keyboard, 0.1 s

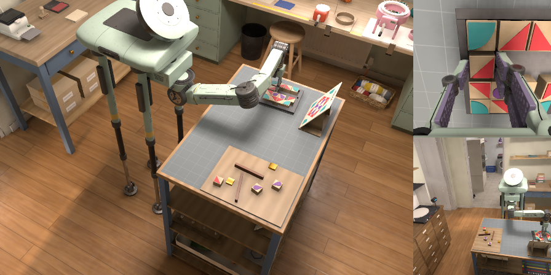R 388 1412 1615, 0 100 0, 91 0 -42, 40. Base. Camera 1455, 2 75 66, 100 -2 0

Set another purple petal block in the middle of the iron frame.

> r5
